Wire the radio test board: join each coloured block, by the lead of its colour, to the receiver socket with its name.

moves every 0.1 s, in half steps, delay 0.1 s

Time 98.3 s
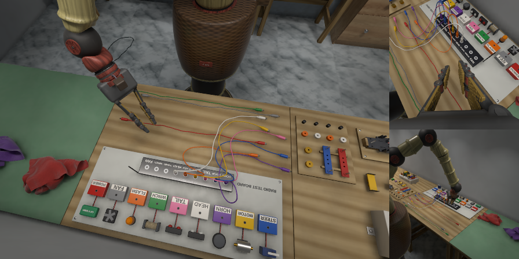C565 R458636322540584464433500426024e466489389

R397530560530450545500
R392538561527456545500
R394546563521460544500
R400550557516464540500
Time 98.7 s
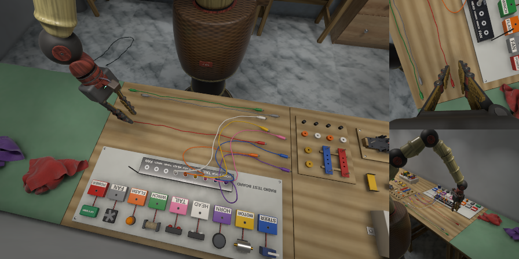C565 R437643334521597491460500408024e464490387

R415550549512470532500
R432546538507478525500
R456536525503486517500
R474522516500492510500
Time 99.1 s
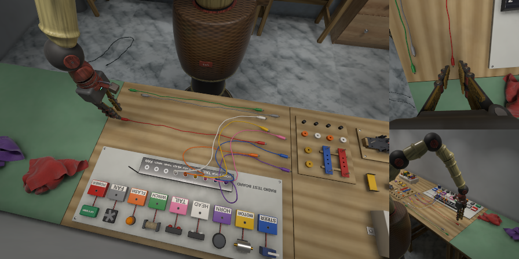C565 R421653343503600500478500402024e460496386

R490510508501496506500
hold
R502498501
hold
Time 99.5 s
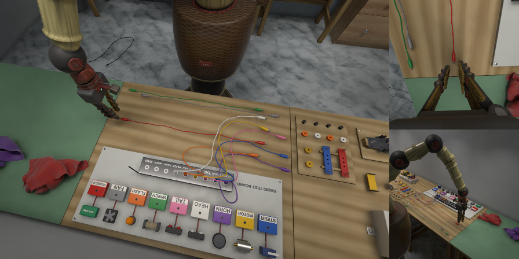C565 R419656344500600500481500402024e458498385

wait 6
R503496502
hold
hold
hold
R517510500500500500496
R532524496
R546542493
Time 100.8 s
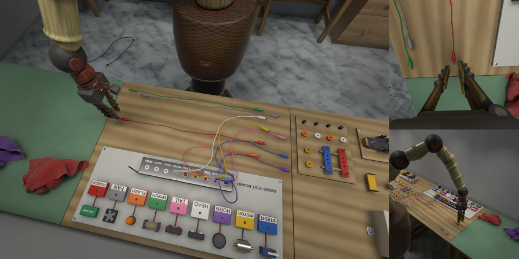C565 R419656344500600500480500402024e458498385

R545546492
R532544496
R514532500
R502514501
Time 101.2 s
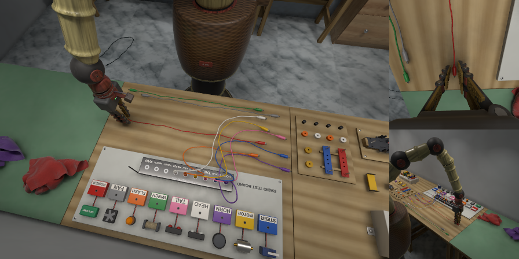C565 R428666342500600501480501402020e459504379

hold
R502500504500502500480
hold
hold
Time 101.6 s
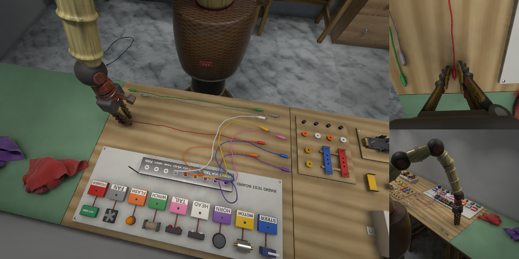C565 R428667342500600500480500402020e459505379

R503500502500500500500
hold
R502500504
hold
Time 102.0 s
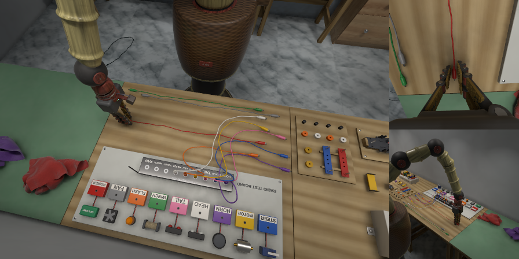C565 R428668342500600500480500402014e459505379

hold
hold
hold
hold
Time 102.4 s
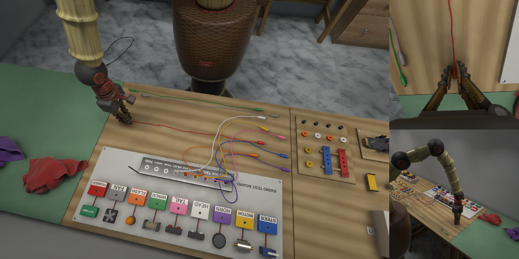C565 R428668342500600500480500402011e459505379

hold
R504486501
R507470497
R514448487499504494500
R523434477497510486500
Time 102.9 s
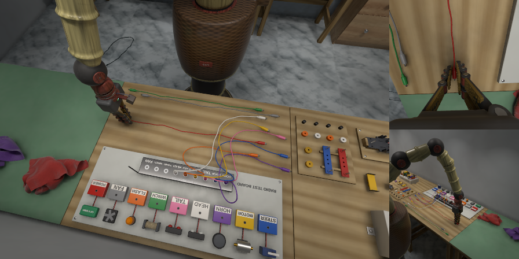C565 R428666342500600500480500402011e460503380

R536432462492518473500
R551436448488526460500
R562448436482534451500
R568454426477538445500
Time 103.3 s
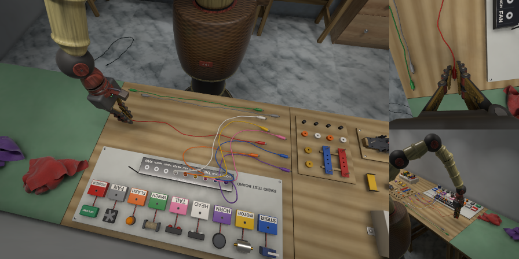C565 R435654335515599495469500405011e462497382

R571460422471540443500
R572462421466542447500
R571466422464546453500
R571470422464550458500
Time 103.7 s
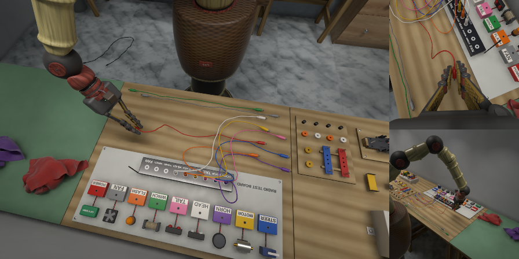C565 R448646320544585472445501416011e458500383

R569480421462554464500
R566488422463558469500
R564496425465558476500
R557500428468556483500
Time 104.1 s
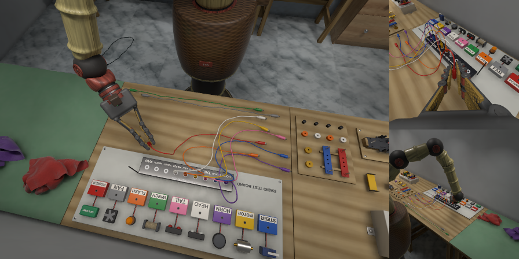C565 R462642304547562437420500441011e459504382

R548514438474544489500
R536526447478532492500
R523536460486520495500
R513538470
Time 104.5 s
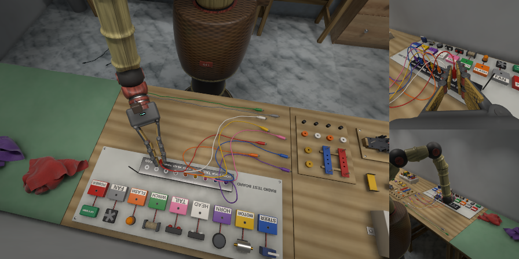C565 R471645291529545416405500468011e467513373

R508530481
R505518489
hold
R503500499
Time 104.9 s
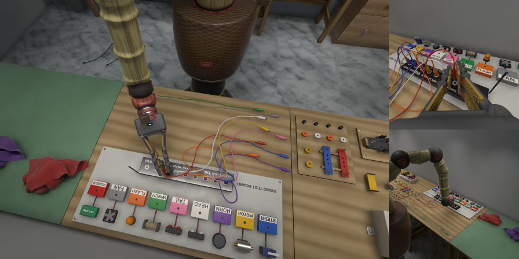C565 R473651286526542413404500472011e468520368

Re495500479
hold
hold
Re498502489
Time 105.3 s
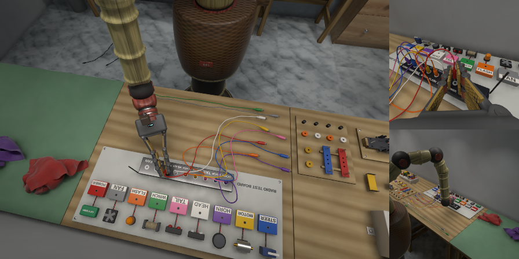C565 R473652285526543413404500472011e468520367

hold
hold
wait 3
R501506503
R499516502
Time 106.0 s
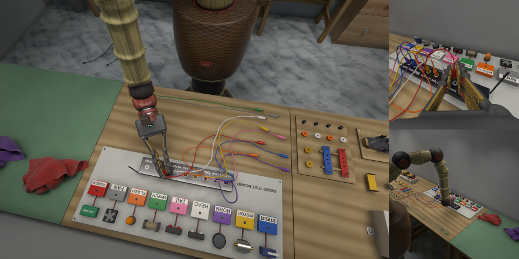C565 R473652285526542413404500472011e468520367

R499520502
R499514502
R501508503
R501508506
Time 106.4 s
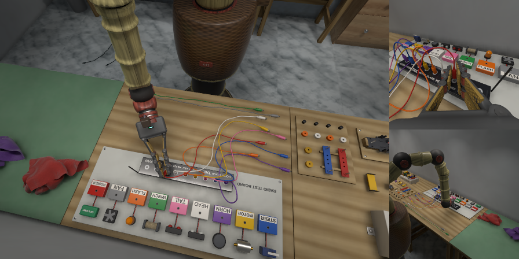C565 R473655285526542413404500471011e467524366

R500508510501502503500
R500506514
R499504519502500504500
R498504520
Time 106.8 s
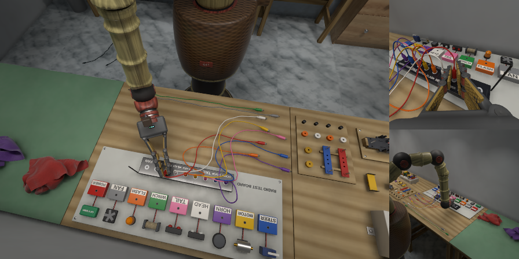C565 R473656286525541412404499472011e467525366

R497506522502500504500
R498506520
R499506519
hold
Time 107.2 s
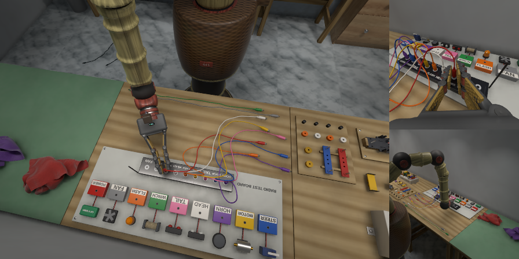C565 R472656288524541412404497472011e466525367

hold
hold
R502510504
R502516504
R502520504
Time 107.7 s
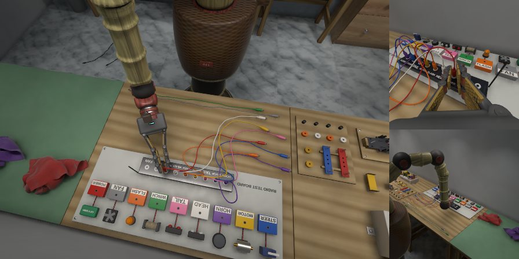C565 R472656289524541412404497472011e465525367

R501524506
R502522504
R503518502
R502514504
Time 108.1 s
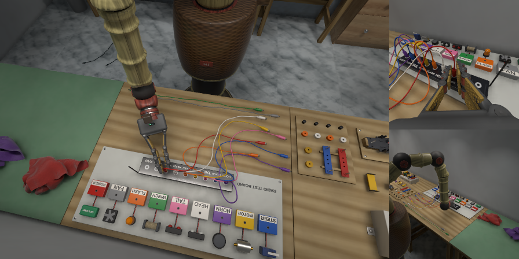C565 R472657289525540412404497472011e465527366

R503514507
hold
R501514506
hold
